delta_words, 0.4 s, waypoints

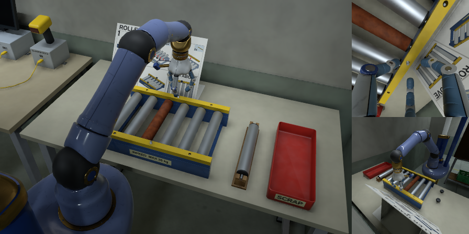R 28 721 1016, -1 100 0, 33 0 94, 52, tips 0 -34 146, 30 17 147, -29 17 146. Base. Camera 841, 1 65 76, 100 -2 0

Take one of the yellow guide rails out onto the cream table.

R right 2 down 24 away 1 close 1t500501500i500499500m500500500 B500500500
